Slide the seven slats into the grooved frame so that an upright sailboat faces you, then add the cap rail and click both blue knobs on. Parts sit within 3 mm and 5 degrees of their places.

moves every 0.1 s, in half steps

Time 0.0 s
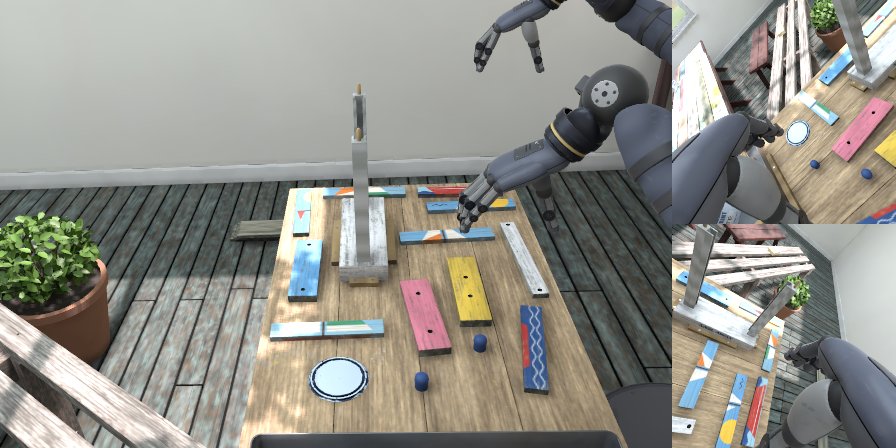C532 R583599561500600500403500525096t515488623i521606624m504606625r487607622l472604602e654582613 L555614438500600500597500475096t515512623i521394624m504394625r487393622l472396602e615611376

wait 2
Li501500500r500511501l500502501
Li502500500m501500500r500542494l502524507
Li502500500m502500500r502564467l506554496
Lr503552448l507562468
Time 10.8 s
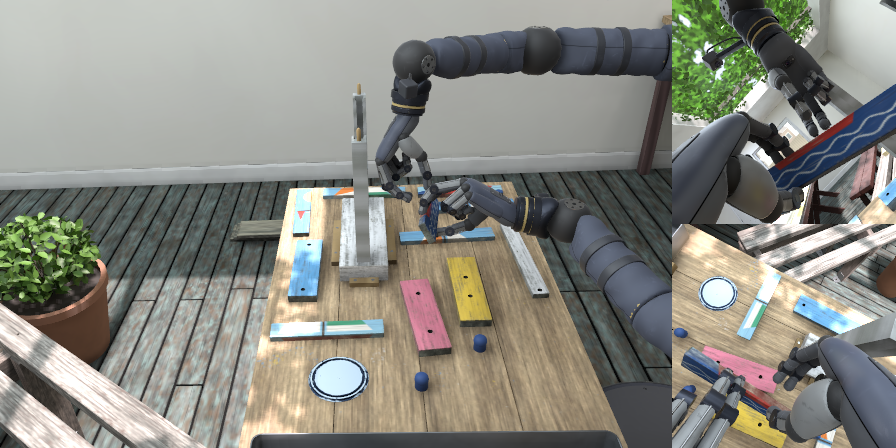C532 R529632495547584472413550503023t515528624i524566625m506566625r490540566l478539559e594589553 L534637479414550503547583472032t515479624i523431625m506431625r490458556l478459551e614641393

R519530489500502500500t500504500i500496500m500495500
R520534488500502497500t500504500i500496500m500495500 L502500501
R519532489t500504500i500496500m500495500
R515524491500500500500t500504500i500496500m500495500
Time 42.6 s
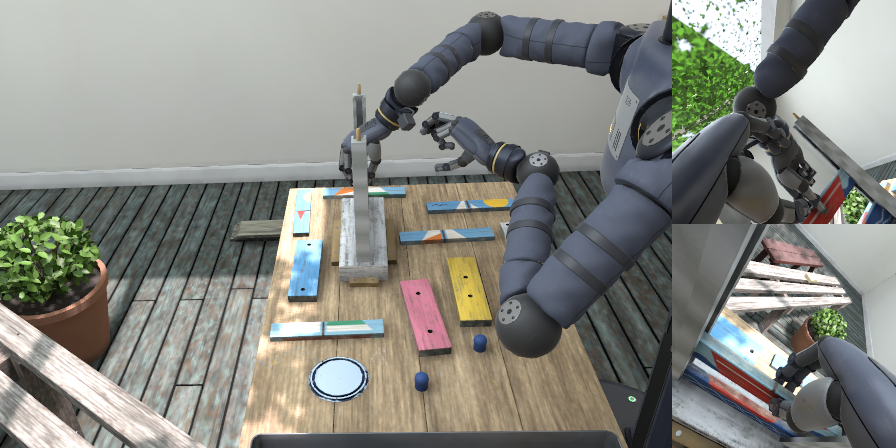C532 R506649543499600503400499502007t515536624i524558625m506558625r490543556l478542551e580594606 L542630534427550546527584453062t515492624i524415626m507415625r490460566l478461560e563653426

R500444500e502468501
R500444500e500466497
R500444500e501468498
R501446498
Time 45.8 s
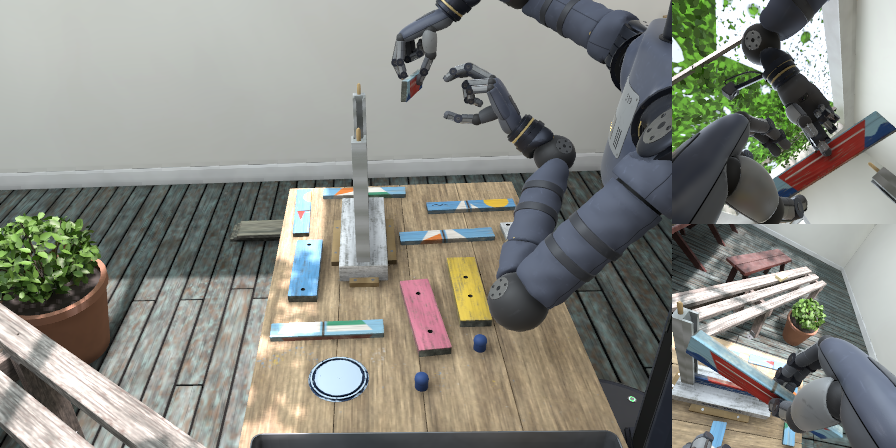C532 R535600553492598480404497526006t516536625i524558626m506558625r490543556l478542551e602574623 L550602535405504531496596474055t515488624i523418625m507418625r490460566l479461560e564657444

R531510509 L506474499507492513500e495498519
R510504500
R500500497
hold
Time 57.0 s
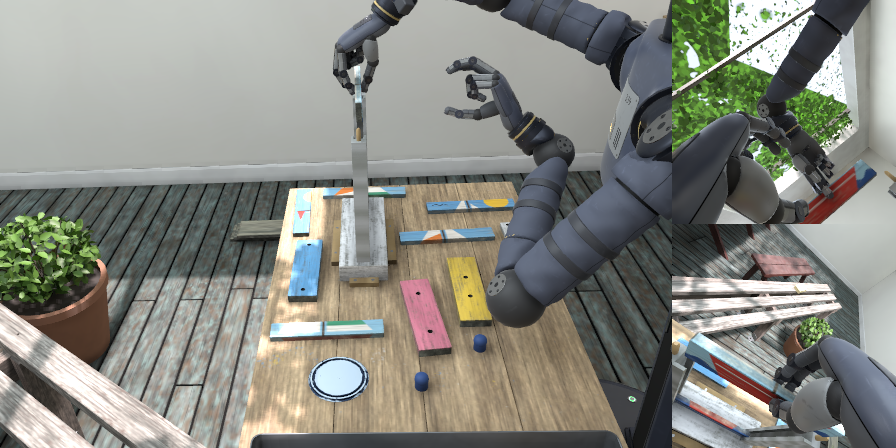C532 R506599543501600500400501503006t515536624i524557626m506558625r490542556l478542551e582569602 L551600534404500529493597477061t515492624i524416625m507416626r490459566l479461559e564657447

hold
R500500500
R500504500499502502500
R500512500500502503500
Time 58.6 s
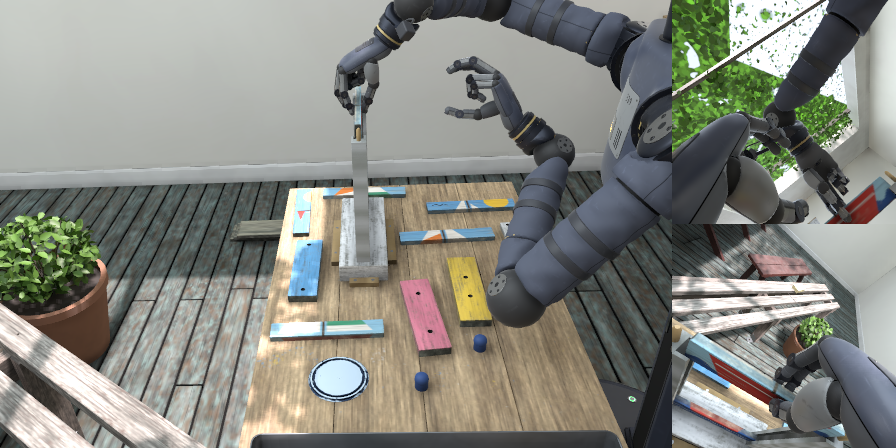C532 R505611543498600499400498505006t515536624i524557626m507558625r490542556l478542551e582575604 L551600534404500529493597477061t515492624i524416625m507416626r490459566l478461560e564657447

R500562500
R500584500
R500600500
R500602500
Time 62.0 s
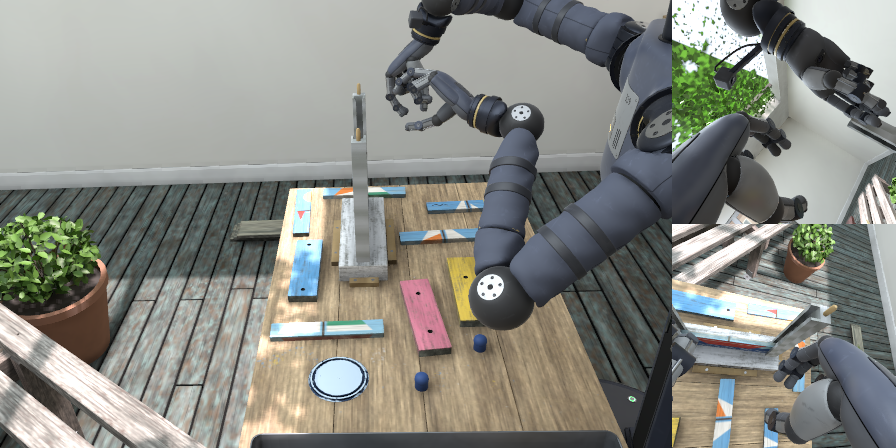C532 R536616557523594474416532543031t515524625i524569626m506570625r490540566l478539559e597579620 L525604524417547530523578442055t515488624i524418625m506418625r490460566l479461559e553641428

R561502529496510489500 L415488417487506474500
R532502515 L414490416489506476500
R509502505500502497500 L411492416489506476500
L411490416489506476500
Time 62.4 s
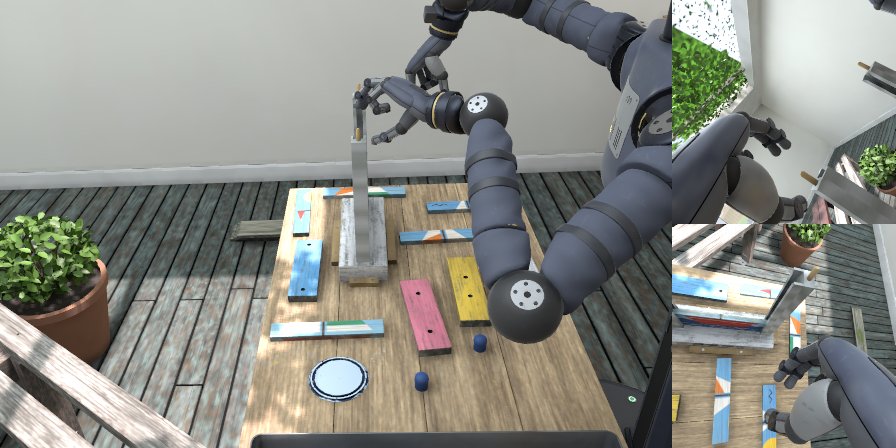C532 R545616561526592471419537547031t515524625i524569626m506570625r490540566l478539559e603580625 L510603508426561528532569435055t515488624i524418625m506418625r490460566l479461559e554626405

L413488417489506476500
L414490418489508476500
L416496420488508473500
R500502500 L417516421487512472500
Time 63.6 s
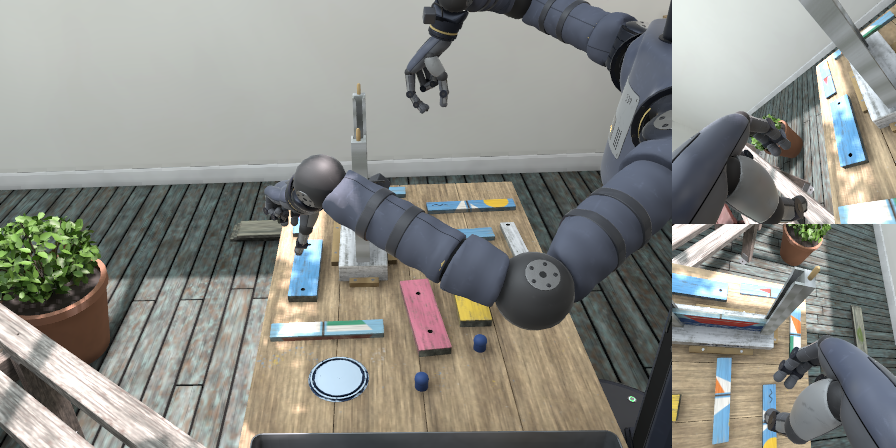C532 R545617560526592471420537547031t515524625i524569626m506570625r490540566l478539559e602580625 L475640471479597515524520405055t515488624i524418625m506418625r490460566l479461559e553616401

L495616491484528482500
L496618492482528481500
L495616491483526483500
L495608493486522486500
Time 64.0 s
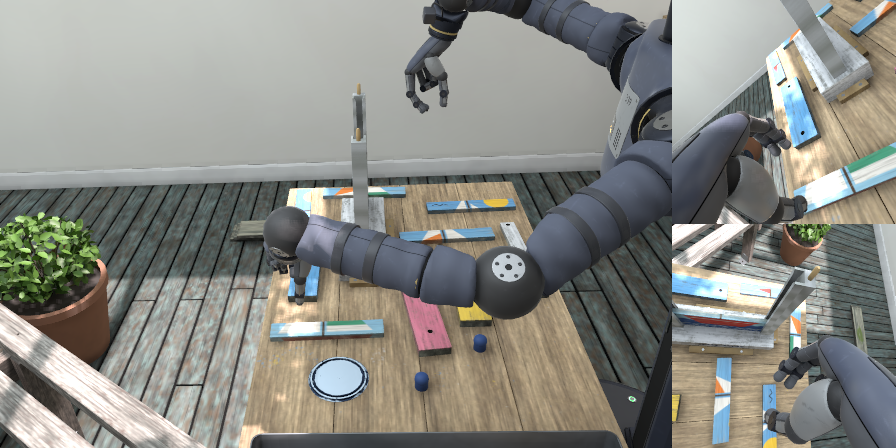C532 R545616560526592471420537547031t515524625i524569626m506570625r490540566l478539559e602580624 L474665469495600505506506400055t515488624i524418625m506418625r490460566l479461559e548621413

L497598495489516488500
L498574496494508495500
L500548497
L501522498499500502500
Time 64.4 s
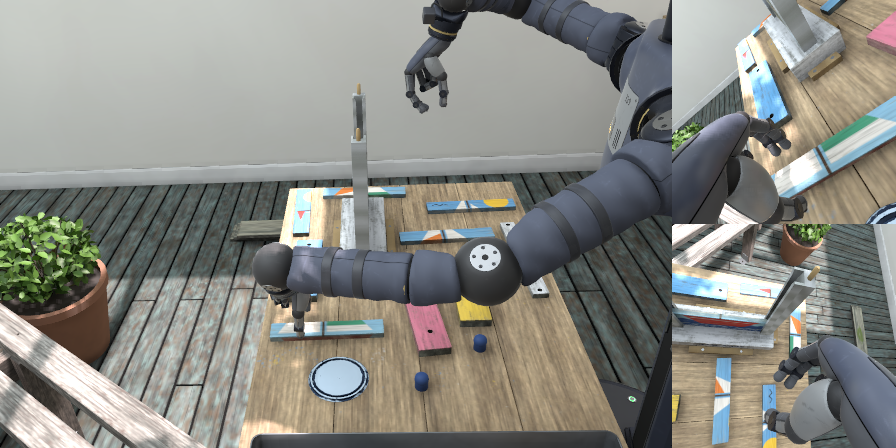C532 R545617561526592471420537547031t515524625i524569626m506570625r490540566l478539559e602580624 L474681468500600501499501400055t515488624i524418625m506418625r490460566l479461559e545625423

L500506500
L500500500
hold
L500502500t500495500i500504500m500504500
L500510500i500505500m500505500
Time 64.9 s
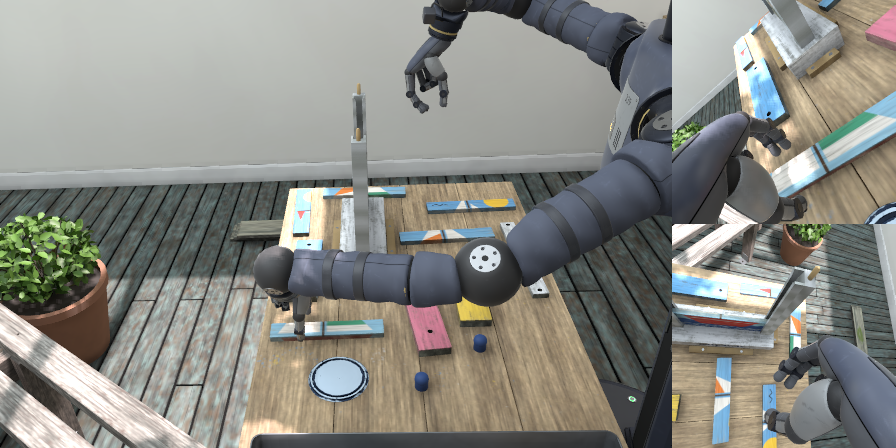C532 R545617561526592471420537547031t515524625i524569626m506570625r490540566l478539559e602580624 L474682468500600500499500400053t515487624i524419625m506419625r490460566l479461559e545625423

L499518502t500495500i500505500m500505500
L499520502t500496500i500505500m500505500
L499518502t500496500i500505500m500505500
L500512500t500496500i500505500m500505500
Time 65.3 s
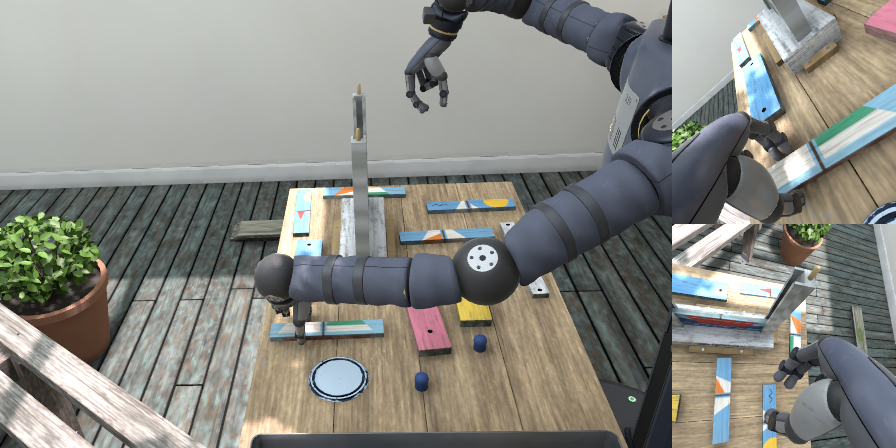C532 R545617561526592471420537547031t515524625i524569626m506570625r490540566l478539559e602580624 L474686468500600500499500400041t515481624i524425625m506425625r490460566l479461559e545626425

Lt500496500i500505500m500505500
Lt500496500i500505500m500505500
Lt500499500i500505500m500505500
Lt500494499i500502499m500502499r500500499
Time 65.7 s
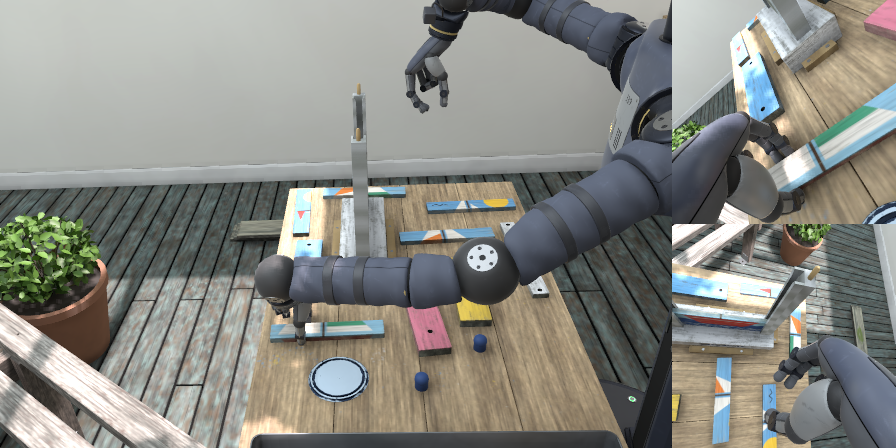C532 R545616561526592471420537547031t515524625i524569626m506570625r490540566l478539559e602580624 L474686468500600500499500400035t515481625i524430626m506430626r490460566l479461559e545626426

Lt501483496i499506498m500506497r500500497l500499498
Lt502473493i498510497m499510496l500500497
Lt503472492i498512497m499512496r500500497
R498500496 L500498500t503472492i499513497m499513496r500500497l501500497
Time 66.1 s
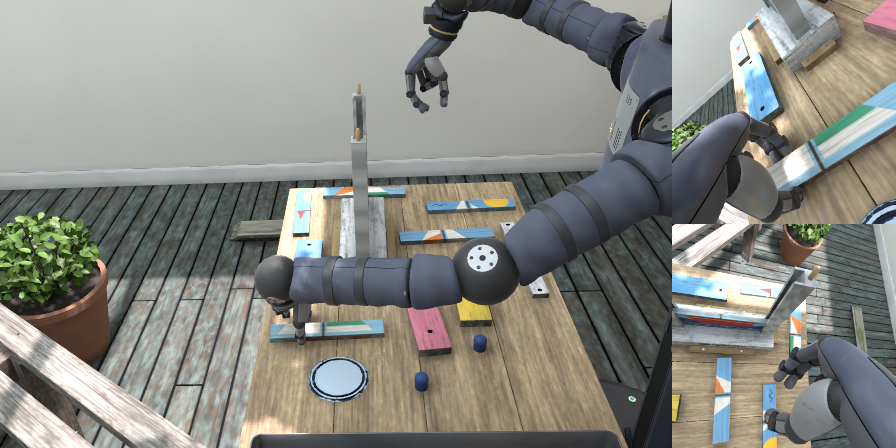C532 R545616560526592471420537547031t515524625i524569626m506570625r490540566l478539559e602580624 L474687468500600500499500400032t515478624i523430625m506430625r490460563l479461557e545626425

R493508479497506495500 L500484503r500500497
R488516454493514489500e463494473 L502466501500498500500i499514497r500500497l501499498e501484480
R480526425490524484500e443498457 L510442498504496501500t502473492r500500497l500500498
R473532406486530479500e428506440 L524426496512494502500
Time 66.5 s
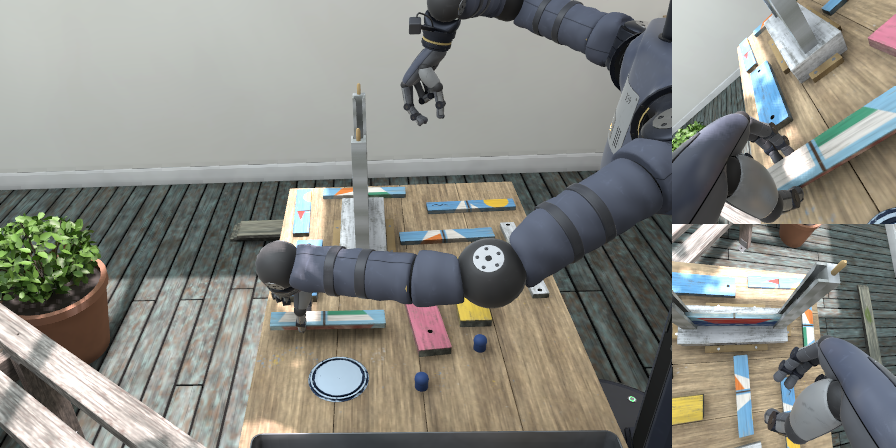C532 R542620549530588462430547554031t515524625i524569626m506570625r490540566l478539559e595579619 L475678469499600502501502400032t515478624i524431625m506431625r490460559l479460554e546624421

R474534402488530477500e430512437 L546426493522488505500r500499497l500500498
R476530409486528479500e437512434 L567436493531482507500
R477532410486528479500 L585440499537478509500
R477534404486530479500 L597436514541476510500t503473492r499499499l500499499
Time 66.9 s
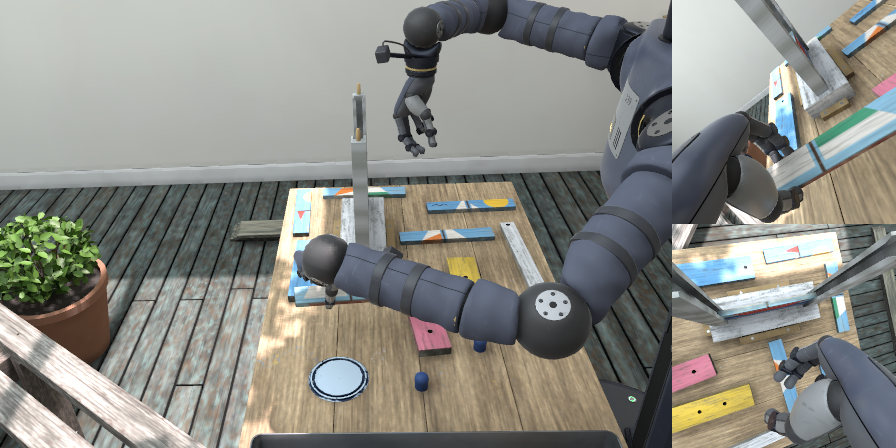C532 R536627528534578447451563561031t515524625i524569626m506570625r490540566l478539559e581582605 L490664469492597523513524404032t514478624i524431625m506431625r490459557l479460552e559626398

R476532412487528482500 L597434532542476508500
R481526431488524486500 L593438547539478508500
R490516458492516491500 L589444561538478507500r500499499l500499499e562474445
R497506485 L585446573535480508500
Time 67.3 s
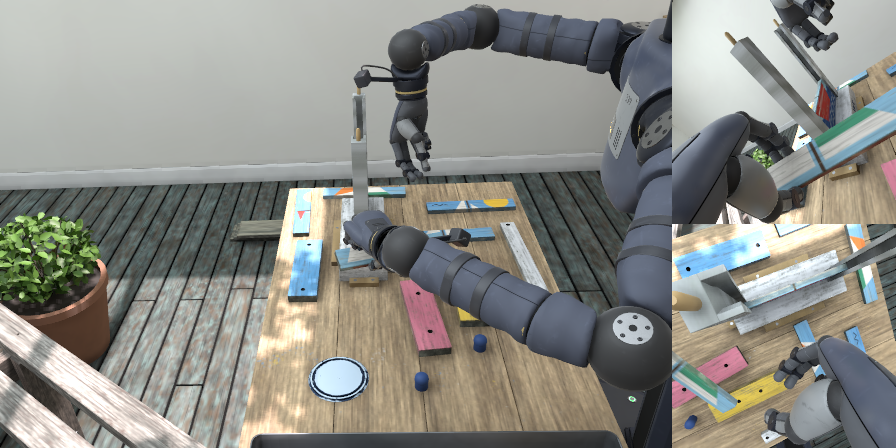C532 R533632515533571437467571562031t515524625i524569626m506570625r490540566l478539559e573587594 L509651480480586547526551418032t515478624i524431625m506431625r490458556l478459551e577623382

R500500497 L571454568531484507500
L551468551522488505500
R500500500 L534478540516490503500
L530480537513492503500
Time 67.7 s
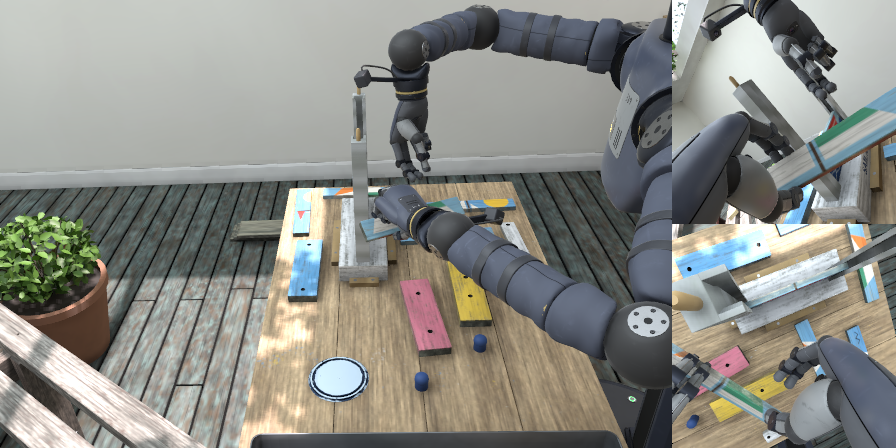C532 R533632515533570437467571562031t515524625i524569626m506570625r490540566l478539559e573587594 L519644491472578557531563429032t515478624i524431625m506431625r490458556l478459551e580619378

L534480538513494503500
L536478539515494504500
L532480536513494503500
L518486522509494502500
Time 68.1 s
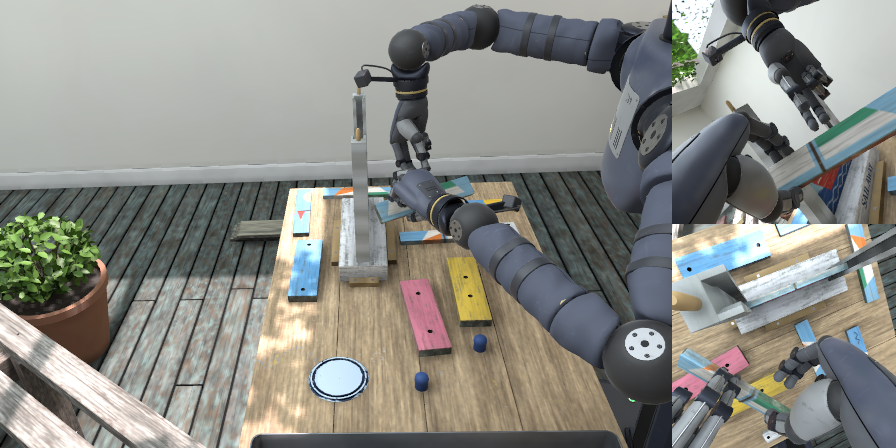C532 R533632515533571437467571562031t515524625i524569626m506570625r490540566l478539559e573587594 L526639499468571562532570437032t515478624i524431625m506431625r490458556l478459551e582628381

hold
hold
L500500500
Rt500504500i500495500m500497500
R502508494500498500500t500506500i500494500m500495500
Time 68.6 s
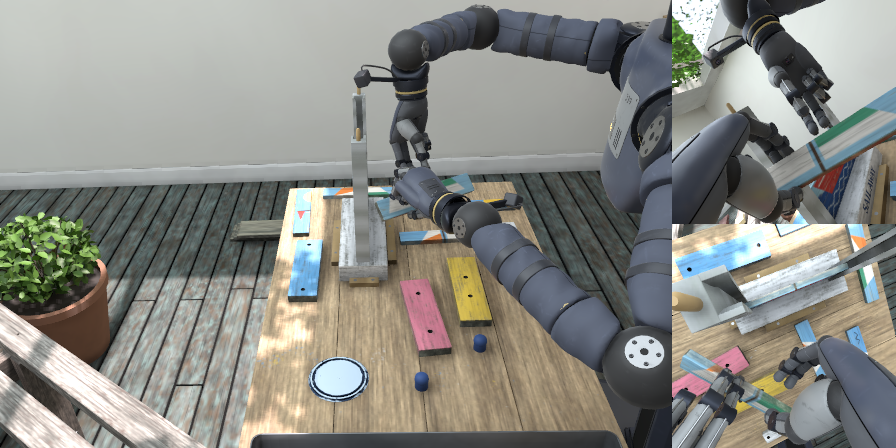C532 R533632515533571437467571562029t515524625i524569626m506569625r490540566l478539559e573587594 L526639499467571562533571437032t515478624i524431625m506431625r490458556l478459551e583632382

R506518487499496502500i500493500m500495500
R510528478499496502500t500505500i500493500m500495500
R513530474499498502500t500505500i500493500m500495500
R513526477t500505500i500493500m500495500
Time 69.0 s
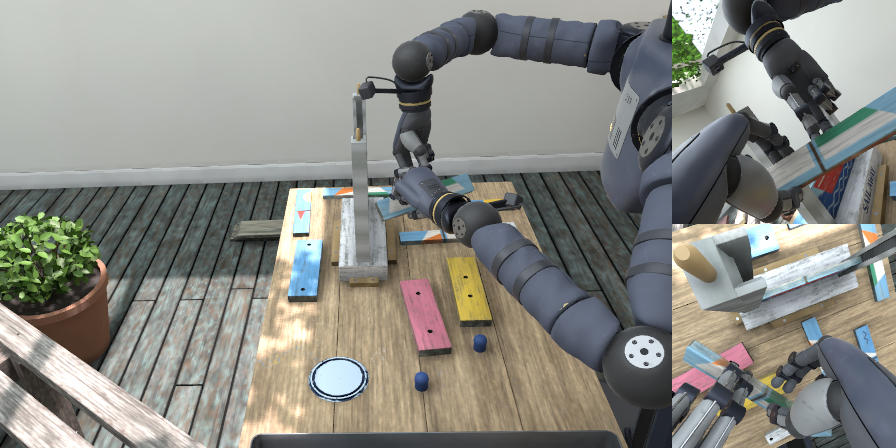C532 R534637511534570437465571561015t516531625i524560626m506563625r490540566l478539559e572590592 L526639499467571562533571437032t515478624i524431625m506431625r490458556l478459551e583632382

R511520483t499505500i500493500m500495500
R506512489i500498499m500495500
Rt500500499m500495500
Rt500500499m500494499
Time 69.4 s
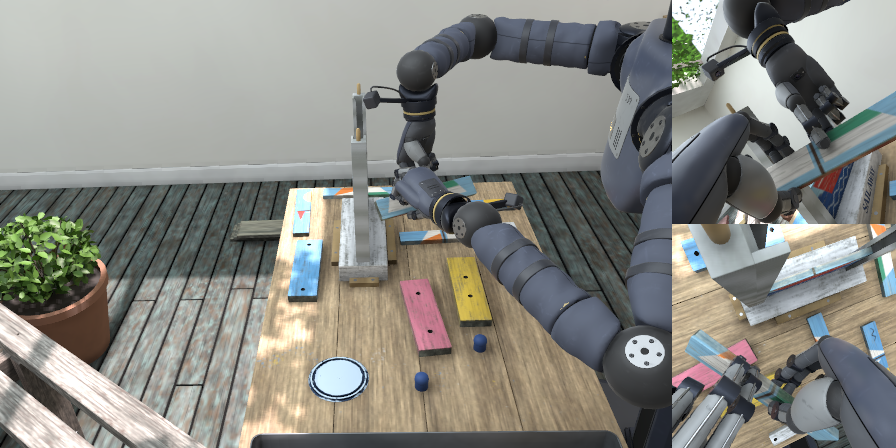C532 R536639508534570437465571561009t515533625i524558626m506557626r490540566l478539559e572592591 L526639499467571562533571437032t513478624i524431625m506430625r490458556l478459551e583631382

Rt501510497i499492498m500497498
Rt501518495i498489497m500496497r500500497l501500498
Rt502525492i497487496m499493496 Lt506473492i498513496r500499500
Rt502523492m499492496r500500497l501500497
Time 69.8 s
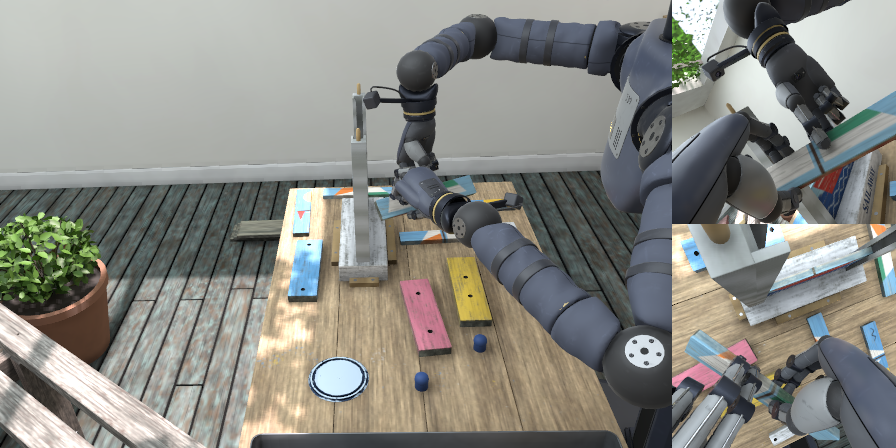C532 R536639508533570437465571561007t515535624i524556626m506557625r490540563l479539558e572592591 L526639499467571562533571437032t513478624i524431625m506430625r490458556l478459551e583631382

Ri497486495r500500497
Rm500491495l501500498 Lt504478494i499510497m500510496
Rt503521492r500500497l500500498 Lt501491498i500504499m500504499
L501498498t500501500i500499500m500499500
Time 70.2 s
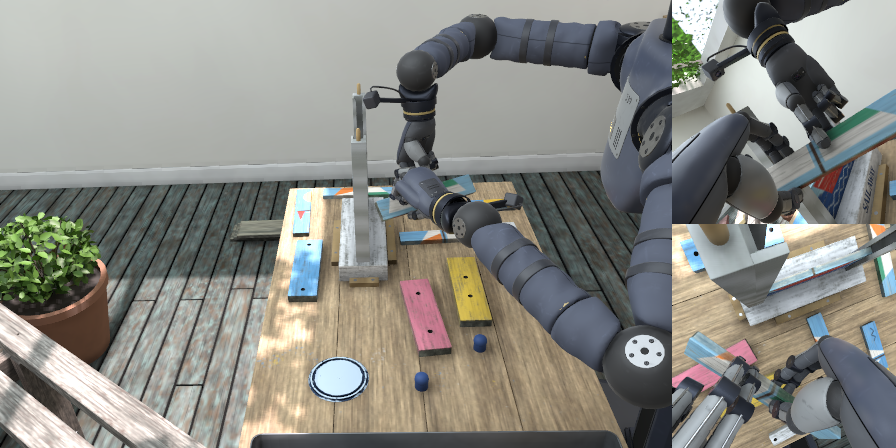C532 R536639508533570437465571561006t515535625i525556626m507556625r490540561l479539555e572592591 L526639499467571562533571437033t514479624i524431625m506431625r490457556l478459551e583631382

Rr500500497l500500498 Lt500502500i500498500m500498500
L503496497t500502500i500497500m500496500
Rr500501498l500501498 L510482485t500503500i500496500m500496500
R500498500500498503500 L518464468t501510500i500489500m500489500r500500503l501502502
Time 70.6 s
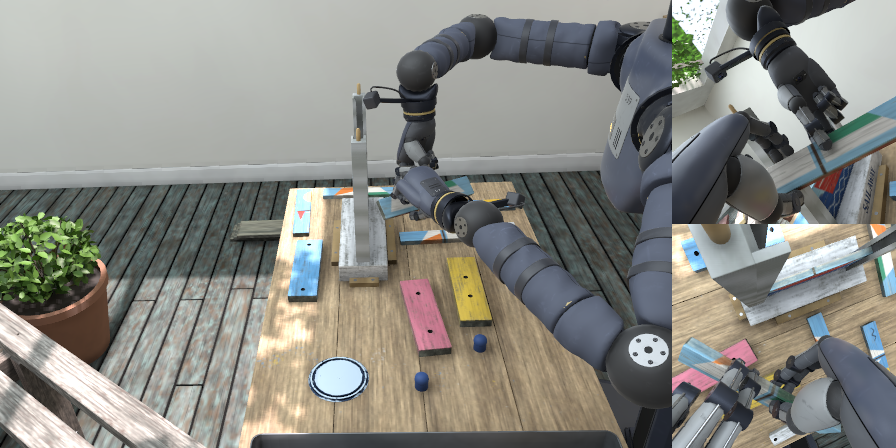C532 R536639508533570437465571561006t514535625i525555626m507557625r491540558l479539553e572592591 L526638498467571563533571437038t514482624i524429625m506428625r490457556l478459551e584629381

R492480507501492506500 L521452458t501511500i500487500m500488500r500502506l500502505
R483458515503486512500i496488495r499501499l500501499e503466503 L523452459t501508500i500490500r500501504
R470430525505478519500 L516470474t500503500r500503504
R460406534507470526500 Lr500502504l501500502
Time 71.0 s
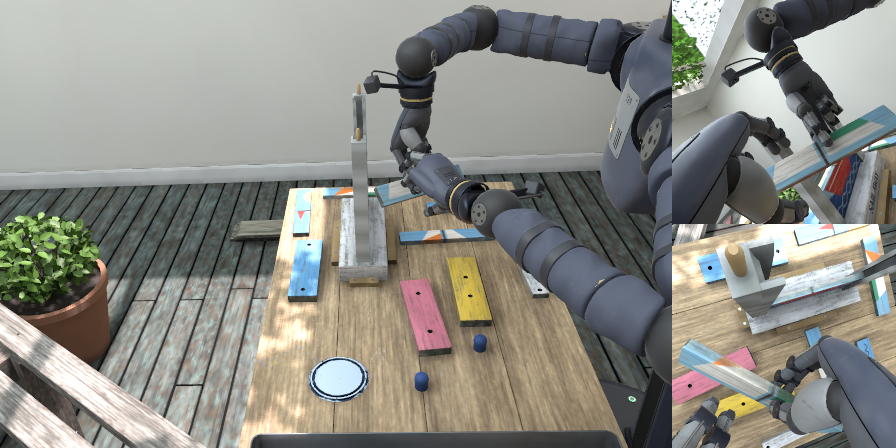C532 R532631511533574442453566558006t514535624i524556626m507557625r490541557l478541552e572586592 L531629489467571562533571437061t515492624i524415625m506415625r490459561l478461555e589614373

R452396541509464530500t504522492r500502499l500501499 L500498500
R448396546511460534500 Ll501500502
R448406548515456535500 Lr500499502l500500502
R449416554518454538500e518454512
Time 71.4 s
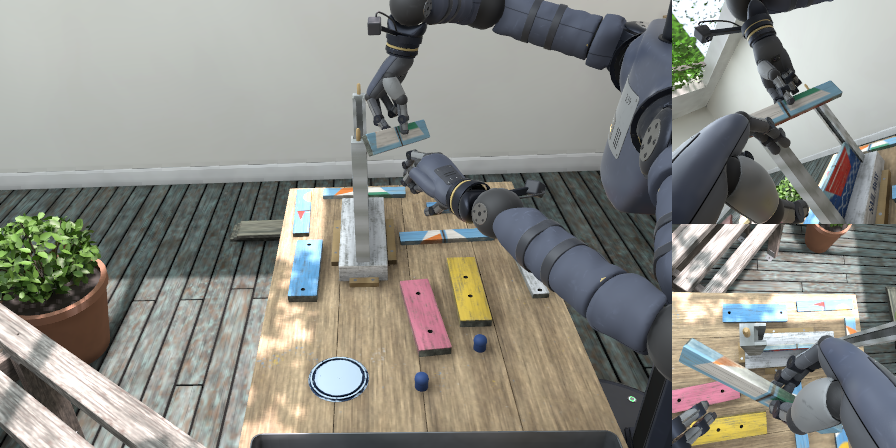C532 R523613520530584455428550547006t514535624i524556626m507557625r490543556l478542551e575575593 L530628489467571563533571437062t514492624i524415625m506415625r490461565l479461557e589614373

R452436556524452537500e520462516 Lt501499500l500500502
R454454561528454538500
R457470560531456535500
R461480558532458533500t505522492m498490495
